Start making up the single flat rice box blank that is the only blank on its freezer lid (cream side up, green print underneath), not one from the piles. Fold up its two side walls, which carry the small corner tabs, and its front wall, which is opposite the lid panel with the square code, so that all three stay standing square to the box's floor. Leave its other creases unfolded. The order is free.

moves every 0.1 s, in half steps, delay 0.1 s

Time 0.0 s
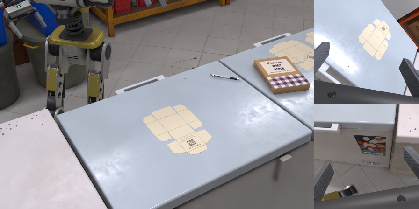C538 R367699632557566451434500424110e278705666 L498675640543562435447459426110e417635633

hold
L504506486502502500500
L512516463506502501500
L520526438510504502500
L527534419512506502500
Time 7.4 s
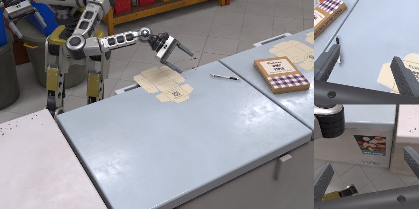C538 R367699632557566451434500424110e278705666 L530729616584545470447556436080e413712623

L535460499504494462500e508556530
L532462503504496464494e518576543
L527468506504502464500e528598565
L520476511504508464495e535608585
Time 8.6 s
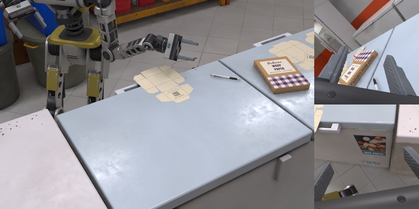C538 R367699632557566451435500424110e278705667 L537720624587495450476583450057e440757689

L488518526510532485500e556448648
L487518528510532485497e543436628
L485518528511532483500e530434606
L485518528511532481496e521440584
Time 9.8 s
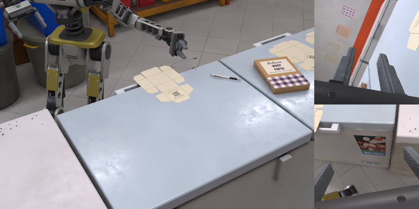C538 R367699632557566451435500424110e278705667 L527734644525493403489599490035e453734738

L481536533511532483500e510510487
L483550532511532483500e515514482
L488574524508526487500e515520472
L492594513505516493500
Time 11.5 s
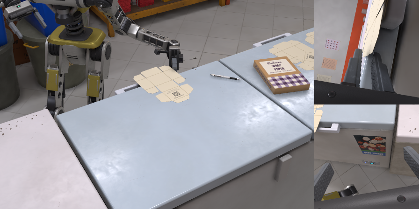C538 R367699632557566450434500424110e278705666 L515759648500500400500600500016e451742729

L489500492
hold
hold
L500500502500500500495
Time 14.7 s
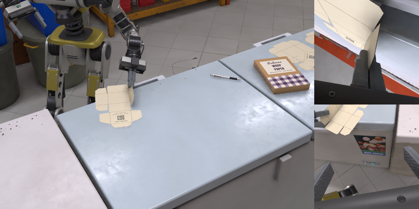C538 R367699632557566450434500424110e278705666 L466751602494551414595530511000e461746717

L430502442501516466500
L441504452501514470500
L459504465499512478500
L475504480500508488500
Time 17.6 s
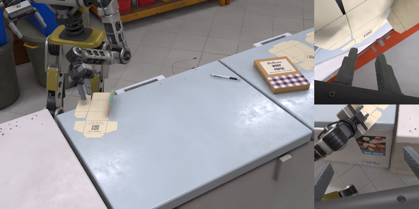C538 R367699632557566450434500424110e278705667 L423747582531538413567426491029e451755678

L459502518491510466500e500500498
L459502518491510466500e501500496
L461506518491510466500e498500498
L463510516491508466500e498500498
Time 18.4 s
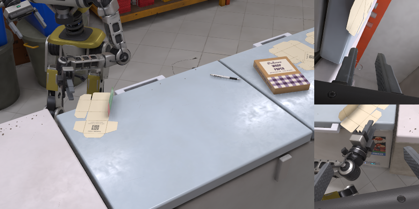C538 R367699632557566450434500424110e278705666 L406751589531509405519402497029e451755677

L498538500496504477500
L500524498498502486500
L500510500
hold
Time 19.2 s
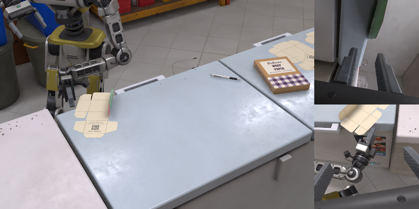C538 R367699632557566451434500424110e278705666 L405760589529500404500400500029e452755677

L523498497
L535498495500500500495
L545498497
L545498499500500500495
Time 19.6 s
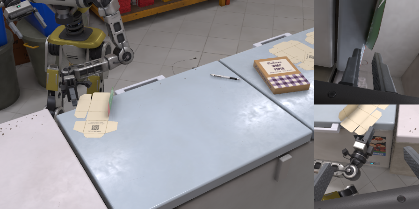C538 R367699632557566451435500424110e278705667 L411759589529500404500400500019e458753678

L535500499
L520500499
hold
hold
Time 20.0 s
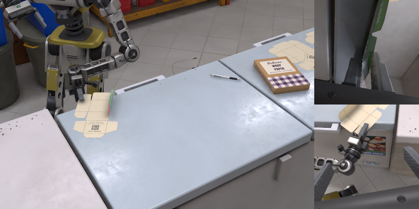C538 R367699632557566451434500424110e277705667 L417759588529500404500400500014e462752679

L500500500500500500496
hold
L500500500500500500497
hold
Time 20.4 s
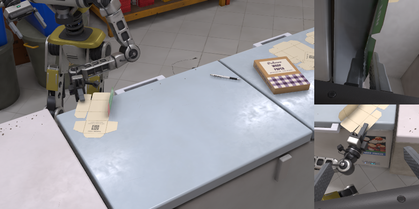C538 R367699632557566450434500424110e278705667 L417759588529500404500400500010e463752679

L500500500500500500497
hold
hold
L500498500499500506500
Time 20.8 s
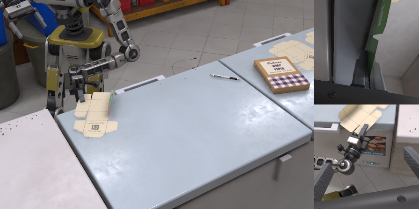C538 R367699632557566450434500424110e278705667 L417759588529500404500400500000e463752679

L500496500500500512500
L500494500503500523500
L502492500501500533500
L502490500500500536500
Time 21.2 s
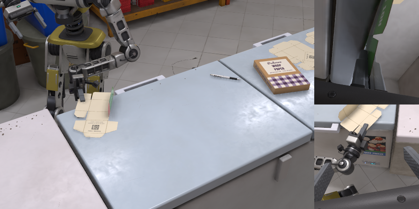C538 R367699632557566450434500424110e278705667 L417758588529504404513401499000e463752680

L502490500502500537500e506498503
L504490501502500537500
L504490499500500536500
L504490499500500536500
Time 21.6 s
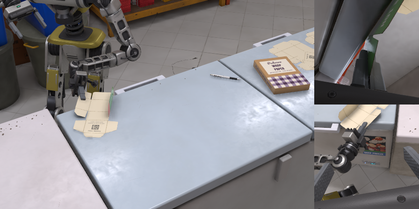C538 R367699632557566451434500424110e278705667 L418756588527512404537407498000e463752681

L504490499502498537500
L504492499503498535500
L505492497501496535500
L505492493500494536500
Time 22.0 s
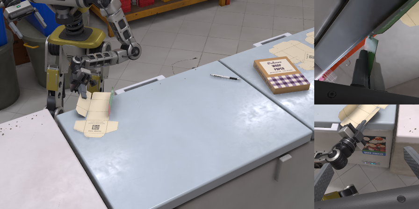C538 R367699632557566451434500424110e278705667 L419754588523520405561421498000e464752683

L503494492500492536500
L501494492499492534500
L502494490499490534500e486506498
L504494488499488534500
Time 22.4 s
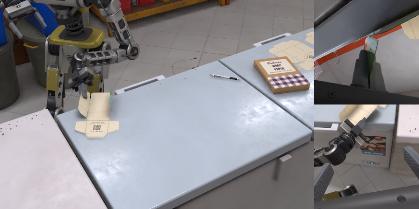C538 R367699632557566451434500424110e278705667 L420753587522526406580440502000e461753684

L504494488499488534500
L504494490497490534500
L504496490495488534500
L504498490495488534500
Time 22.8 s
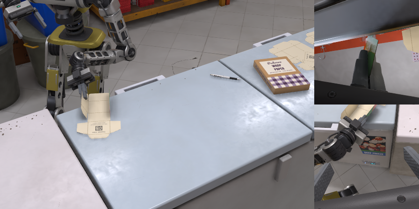C538 R367699632557566450434500424110e278705666 L420751584522531408592463510000e457754684

L504498488495488534500
L504498490495488534500
L504500490493486531500
L500500490495486521500
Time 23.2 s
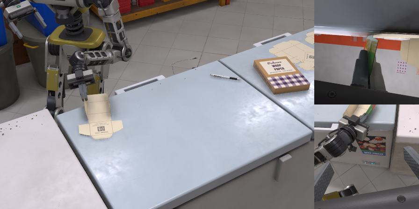C538 R367699632557566450434500424110e278705666 L421751582523533408597489520000e452755685

L496500489496488510500
L497500493499492504500
hold
hold
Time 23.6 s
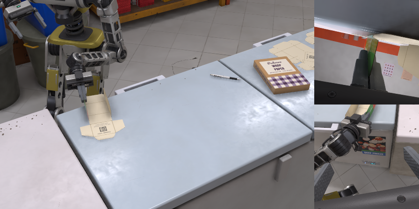C538 R367699632557566451434500424110e278705666 L421751580527533410596500529000e446756685

hold
L500500500500500500526
hold
hold
hold
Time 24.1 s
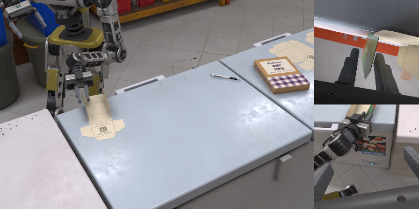C538 R367699632557566451435500424110e278705666 L421751580527533410596500529026e446756685

L500488500
L500464500e501498484
L501448504499502492500
L506452513497504477500
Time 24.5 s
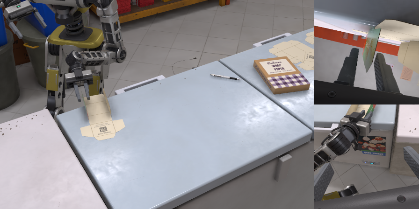C538 R367699632557566450434500424110e278705667 L421746580528533410596500529026e446756682

L509464520497506469500
L511480522497508465500
L509494522496508463500
L509500522496506463500
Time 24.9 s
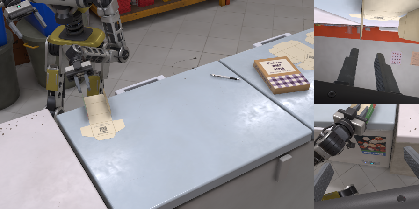C538 R367699632557566451435500424110e278705667 L423739584530524408594477524026e452755684

L509502522496506463500
L508502524498508463500e545488513
L508504524498508463500e547486511
L506506523498508463500
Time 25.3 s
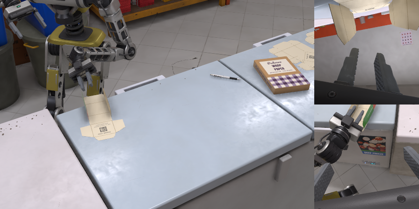C538 R367699632557566451434500424110e277705667 L424740589530515406587455521026e459753687

L504508523500510464503
L504510525502510464500
L506512525504510464500
L504514525506510464500
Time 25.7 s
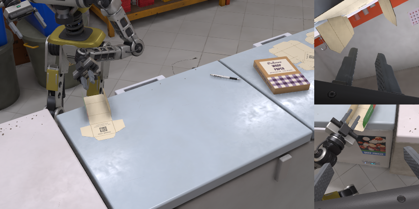C538 R367699632557566450434500424110e278705667 L426741594526506404572433515029e468750690

L504516525506510464500
L504518527506512464500
L502520527508512465500
L502522525507510467500e534476503
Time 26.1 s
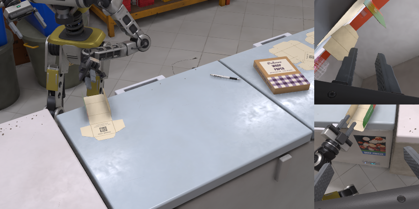C538 R367699632557566451434500424110e278705666 L427745600519504402552415506029e477745693

L503524523507510467500
L501526520506512464500
L499530516506512464500
L498536510504510464500
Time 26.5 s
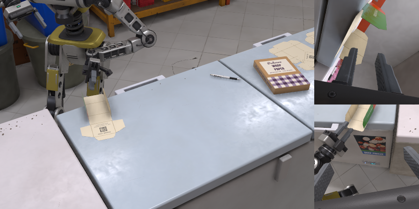C538 R367699632557566451435500424110e278705667 L427750605512505401528404498029e484740694

L499536504501510468500
L500530502500508476500
L500520500500504486500
L500508498501502494500
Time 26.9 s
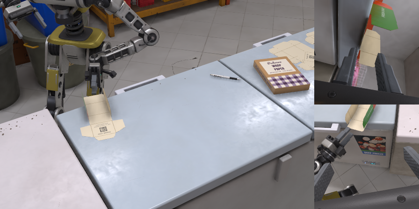C538 R367699632557566451434500424110e277705667 L427757607505505400504400495029e486737693

hold
L500498500
hold
L499502494498500500495
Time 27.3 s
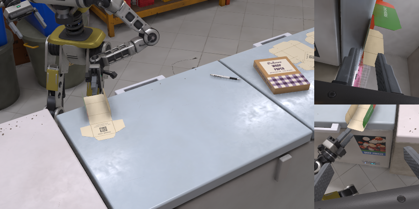C538 R367699632557566450434500424110e277705667 L427758606505505400501400495029e486737693

L499506482492500499500
L501506468492500499495
L503502458494500499500
L502500460498500500495
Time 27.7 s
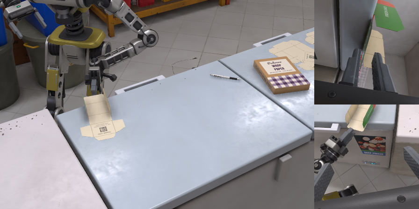C538 R367699632557566450434500424110e278705667 L427759601505501400501400499019e484739690

L501500470
L501500482
hold
hold
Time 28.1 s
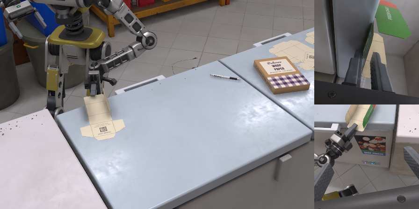C538 R367699632557566450434500424110e278705667 L427759596505500400501400500014e484740688

L500500500500500498496
hold
L500500500500500500497
hold
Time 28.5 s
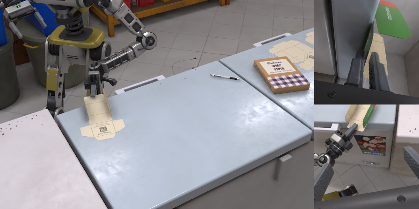C538 R367699632557566450434500424110e278705667 L427759595505500400500400500010e484740687

L500500500500500500497
L500498500506500503500
L500496500512500504500
L500494500521500505500
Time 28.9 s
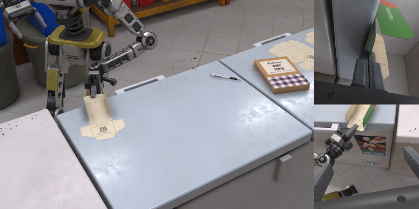C538 R367699632557566451434500424110e278705667 L427759595505502400501400498000e484740687

L500492498529500509500e516486486
L500490498533500511500
L501490496535500512500
L500490498535500510500
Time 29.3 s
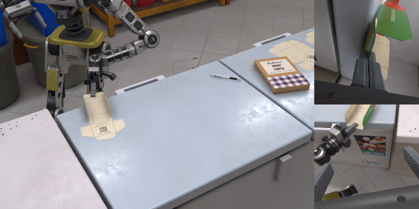C538 R367699632557566451434500424110e278705667 L427757595504525403508403475000e488737684

L501490496535500510500
L501492496535500512500
L503494494535500512500
L507494493535500512500
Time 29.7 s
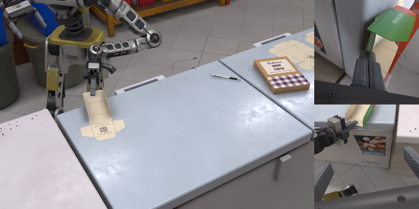C538 R367699632557566450434500424110e278705667 L428755594501550413515414451000e490733676

L516494490535498512500
L528494486535496512500
L544494481535494512500
L559496475535490512500
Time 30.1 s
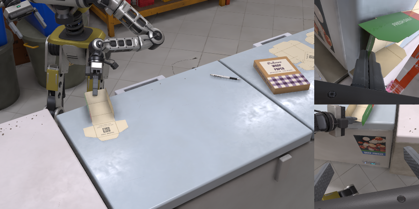C538 R367699632557566450434500424110e278705667 L431753592498568427522429433000e493729670

L569496472535488512500
L575496471530488513500
L578496470528488513500e518464491
L580498470526488512500e510474489
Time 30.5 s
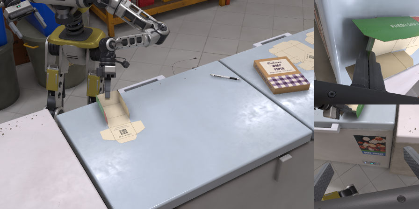C538 R367699632557565450434500424110e277705667 L448752585496585447535452420000e499717666

L580498468524488512500
L580498470524488512500
L582498470522488512500
L580498470522486512500
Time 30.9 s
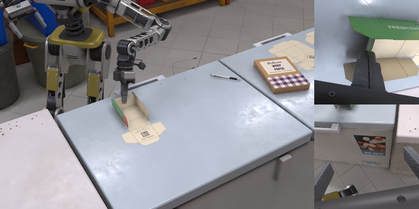C538 R367699632557566450434500424110e277705667 L464752579492592462545469416000e500713663

L580500470522486512500
L582500468520488511500
L584500471520488513500
L584500471517486511500
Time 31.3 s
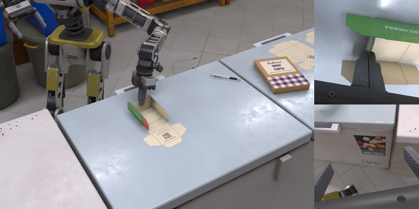C538 R367699632557566450434500424110e278705667 L481751572486596477555488417000e498710656

L581502472513486508500
L564502478508490503500
L545502487502494500500
L525502494
